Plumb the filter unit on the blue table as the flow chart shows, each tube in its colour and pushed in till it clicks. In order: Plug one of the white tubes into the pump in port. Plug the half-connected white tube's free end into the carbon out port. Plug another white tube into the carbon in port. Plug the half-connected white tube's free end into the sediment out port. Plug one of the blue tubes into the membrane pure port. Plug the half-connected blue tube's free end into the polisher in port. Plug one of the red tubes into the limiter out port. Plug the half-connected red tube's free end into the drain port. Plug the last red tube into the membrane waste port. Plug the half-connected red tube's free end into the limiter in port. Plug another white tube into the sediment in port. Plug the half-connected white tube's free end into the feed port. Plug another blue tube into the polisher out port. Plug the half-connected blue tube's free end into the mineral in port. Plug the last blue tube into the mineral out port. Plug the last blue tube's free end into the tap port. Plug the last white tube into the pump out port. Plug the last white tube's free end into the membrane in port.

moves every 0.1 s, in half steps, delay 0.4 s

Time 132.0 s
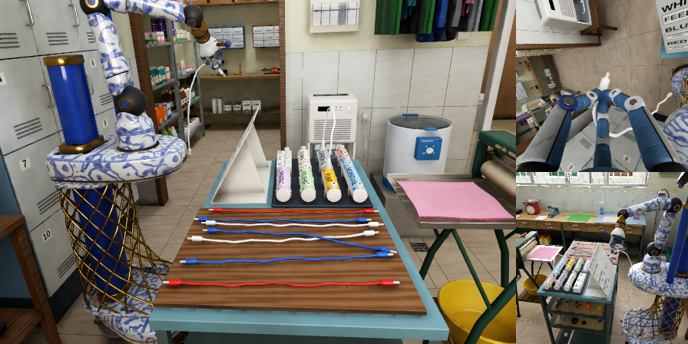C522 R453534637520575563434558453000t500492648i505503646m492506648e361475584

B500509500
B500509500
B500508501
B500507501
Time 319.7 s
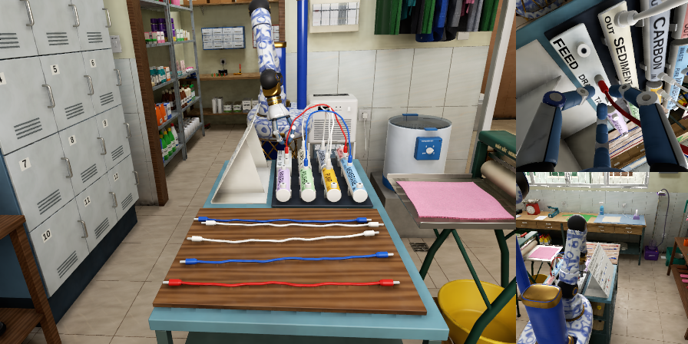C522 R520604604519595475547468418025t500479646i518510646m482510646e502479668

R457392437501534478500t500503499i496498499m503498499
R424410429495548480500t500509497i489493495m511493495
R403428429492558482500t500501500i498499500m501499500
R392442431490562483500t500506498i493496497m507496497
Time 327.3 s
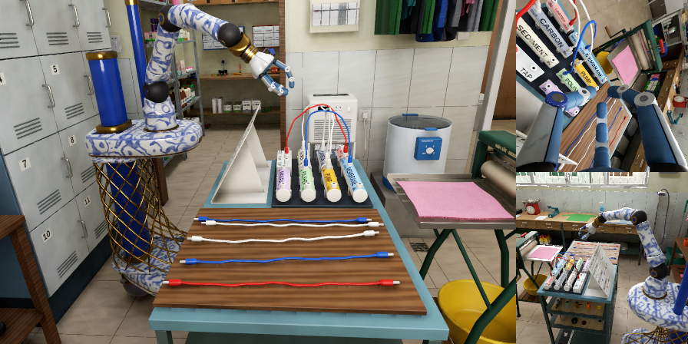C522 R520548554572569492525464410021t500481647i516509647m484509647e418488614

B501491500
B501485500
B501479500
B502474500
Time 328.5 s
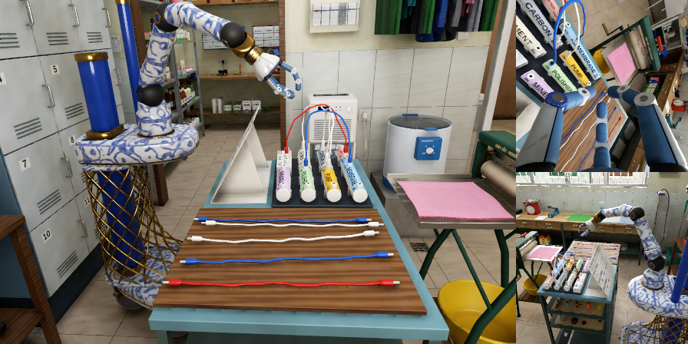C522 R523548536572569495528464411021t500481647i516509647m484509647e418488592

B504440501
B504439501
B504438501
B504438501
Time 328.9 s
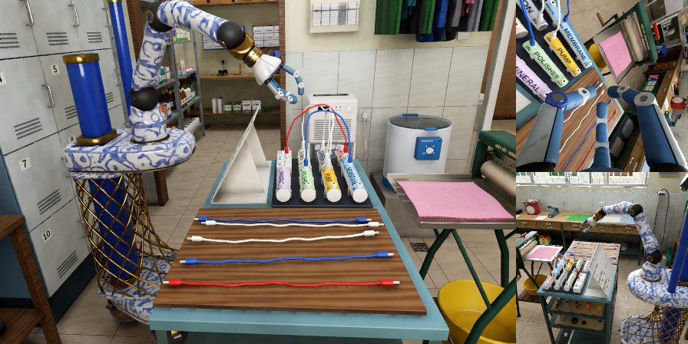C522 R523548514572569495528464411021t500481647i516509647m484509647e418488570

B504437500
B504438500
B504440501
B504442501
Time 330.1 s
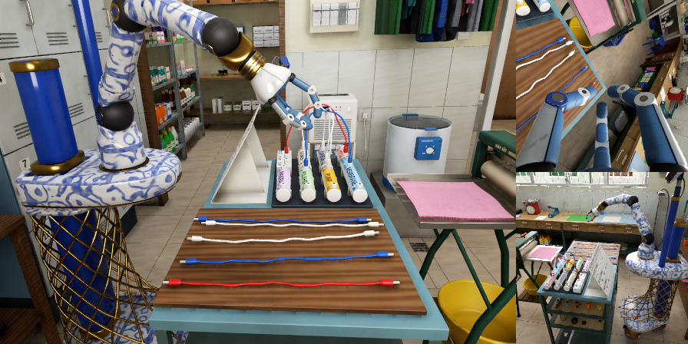C522 R524548441572569496529465411021t500481647i516509647m484509647e418488496

B501478500
B501484500
B501490501
hold
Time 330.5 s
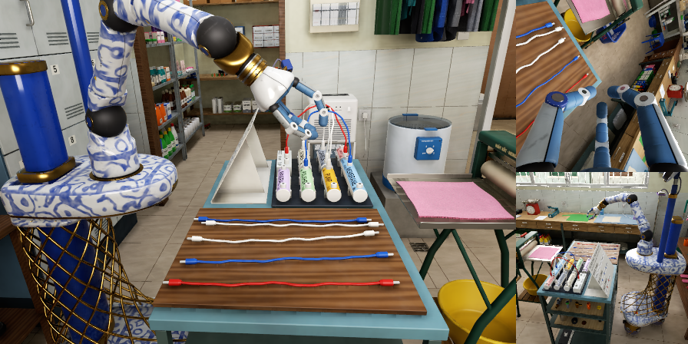C522 R524548424572569496529465411021t500481647i516509647m484509647e419488480

hold
hold
hold
hold
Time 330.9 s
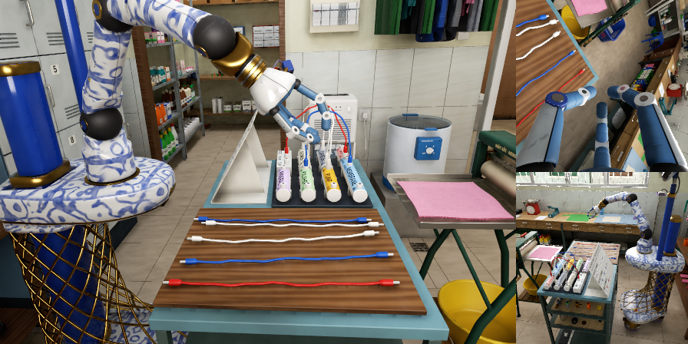C522 R524548418572569496529465411021t500481647i516509647m484509647e419488473

R506520499
R515544498
R529576495
R538600494
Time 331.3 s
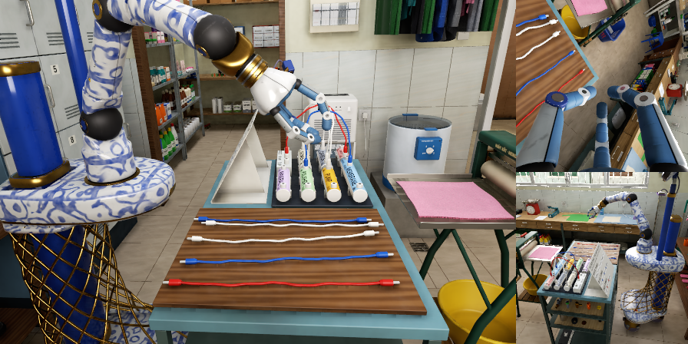C522 R524548418572569496529464411021t500481647i516509647m484509647e419488473

R544618493500502500500
R544622493
R544624493
R543622494
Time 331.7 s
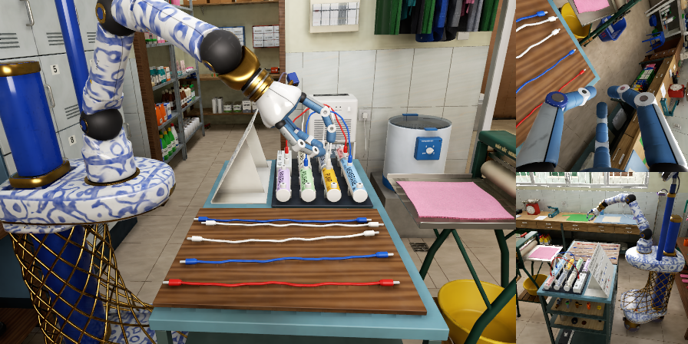C522 R527556417572569496529465411021t500481647i516509647m484509647e422491470

R544622493498502497500
R540616493497502495500
R533608493497502490500
R527600496498500485500
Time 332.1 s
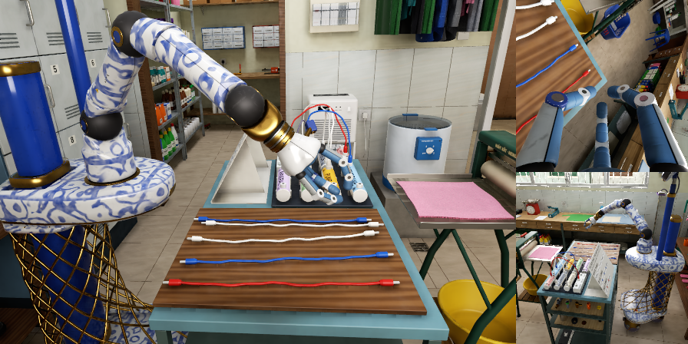C522 R536581416572570496529465411021t500481647i516509647m484509647e432503461

R521594497498500480500
R516584495499502478500
R510560494498502480500
R508538493498502485500
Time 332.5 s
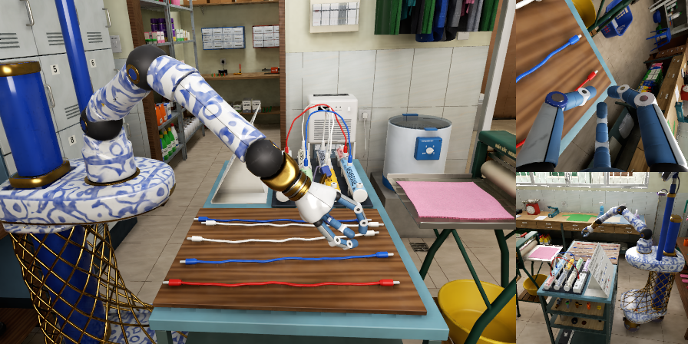C522 R545606415573568494527463411021t500481647i516509647m484509647e438520452

R504516495499500491500
R501506497
hold
hold
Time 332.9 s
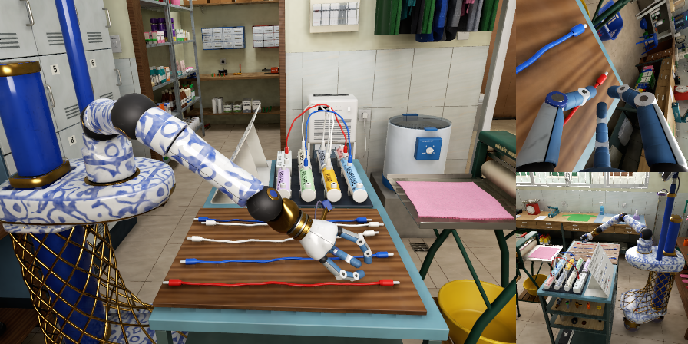C522 R549623414581558493522459411021t500481647i516509647m484509647e431543436

R513506499
R528512500500498500500
R538516501500496500500
R535516500
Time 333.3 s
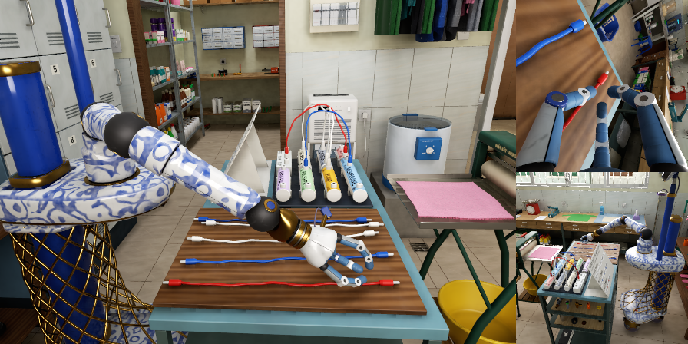C522 R549625414583555493520458412021t500481647i516509647m484509647e429550433

R525516499
R513516499499500498500
R506514499
R503510498500500500500t500503500i497498500m502499500
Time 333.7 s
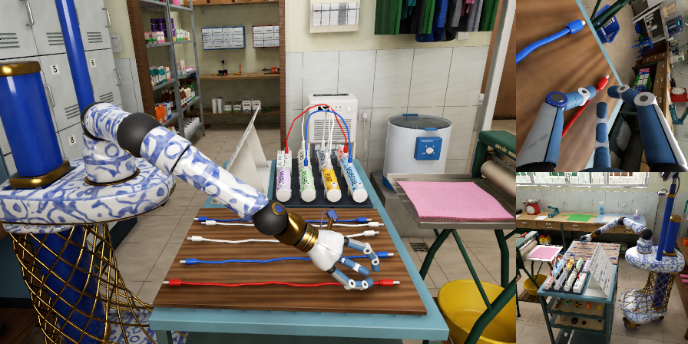C522 R554628414584555495522458412021t500481647i516509647m484509647e435551437

R503508501t500505500i495497500m504498500
R500508500m504497500
Rt500504500i495497499m504497500
R497506499t500504501i495497500m503497500
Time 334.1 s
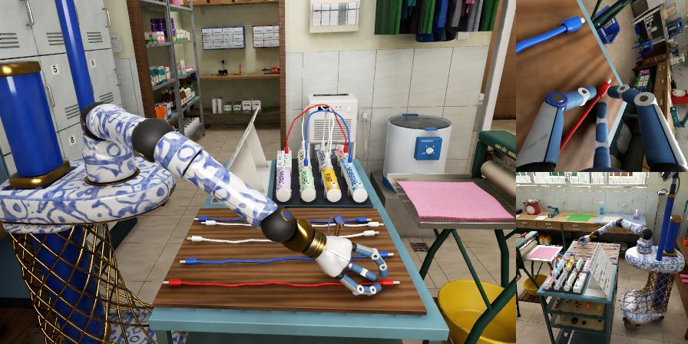C522 R558631414584554495522458412021t500481647i516509647m484509647e439555441

R497506499m503497500
Rt500504501i496498500m503496500
Rt500505500i499500500m504496500
R499506498t500506499m505495499
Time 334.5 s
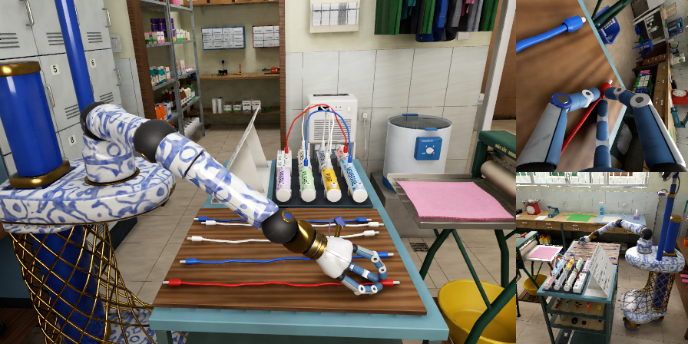C522 R558632414584554495522458412009t500488646i511506647m489508646e440556441

Rt500500499m506494499
Rt500507497i492495496m508493495
R499504498t500508496i490494495m509492494
R497492499
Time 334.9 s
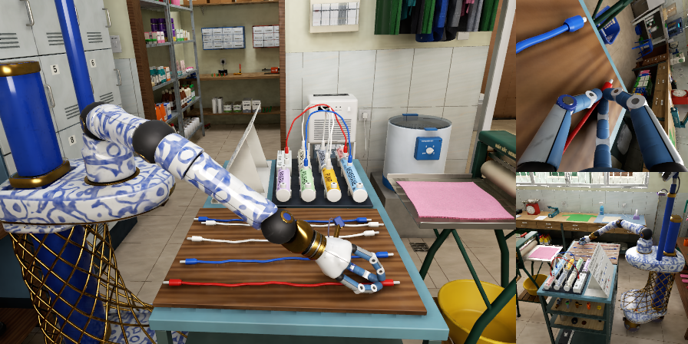C522 R558632414584554495522458412004t500492647i509505648m491508648e440556441

R496476500498500501500
R483448503490498506500
R467424507479496515500t500508496
R447412512461494528500
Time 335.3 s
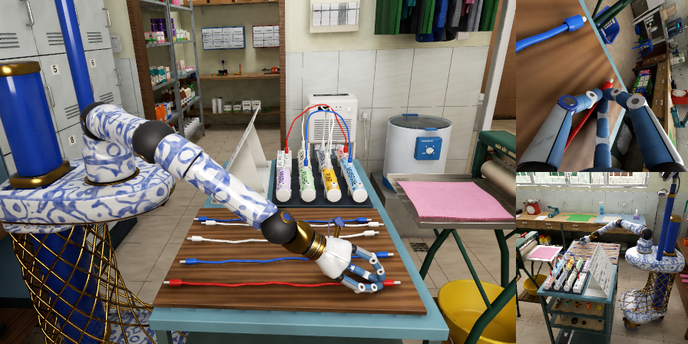C522 R558632414584554495522458412002t500492648i508505648m492507648e439556441

R428410516444490539500
R414406515437486543500
R408398512437486543500
R401392509444484542500
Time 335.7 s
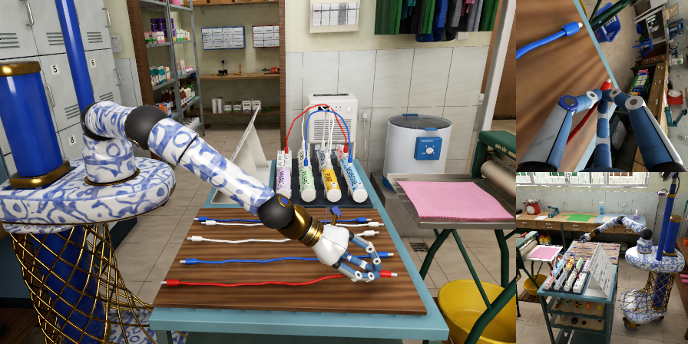C522 R555625414583556493524454414001t500492648i506504647m492507648e437544440

R399390510451482540500
R398390516456480540500
R400394526460482539500
R407400543466482536500
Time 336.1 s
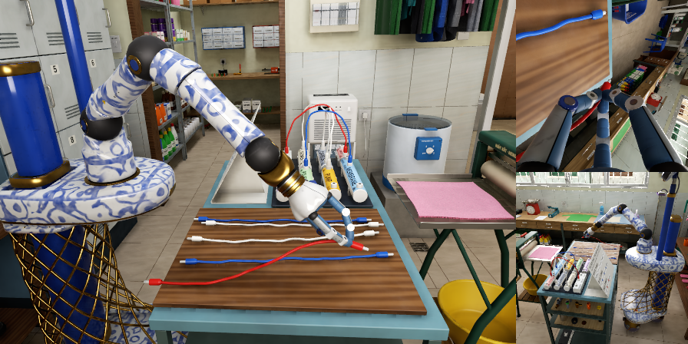C522 R538604417566570472548433444000t500493647i505504647m492507648e438510462

R414404562470484536500
R422410576475488533500e444474639
R430412590481490532500e437484630
R436418600485492530500
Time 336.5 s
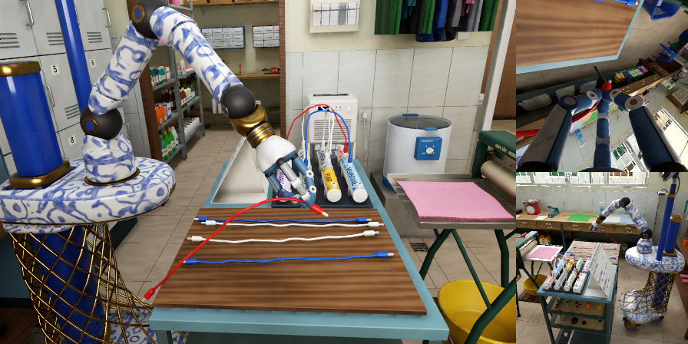C522 R517582420552574457572435475000t500493647i505504647m492507648e433491492

R439422605487492529500
R441422609487492529500
R441424609488494528500e428514591
R444428614488494528500e433522588
